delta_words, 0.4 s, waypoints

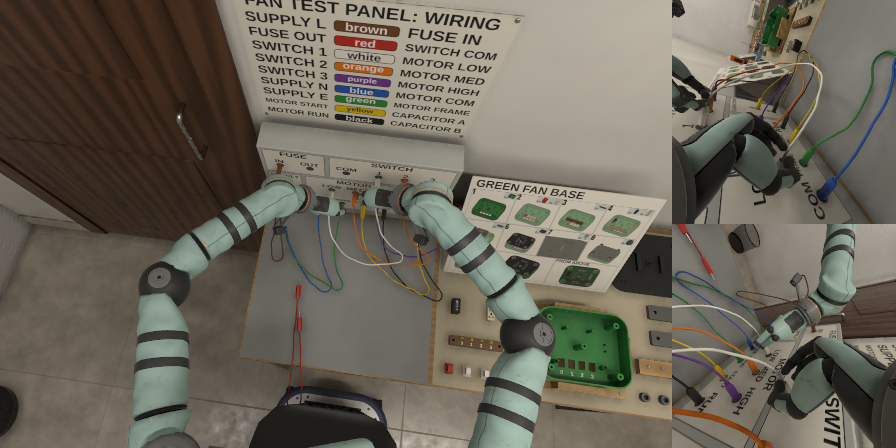R 90 916 415, 7 87 49, -99 0 14, 4, tips 15 28 90, 15 52 92, 5 37 62. L -19 1019 429, 5 93 37, -99 0 14, 4, tips 15 -28 91, 15 -51 92, 5 -37 61. Base. Camera 1146, 0 93 36, 100 0 0

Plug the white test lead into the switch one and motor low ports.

R away 2 tipaway 1 close 4t500504500i502492499m500500500 L away 2 close 3t500495500i501508500m500500500 B500500500
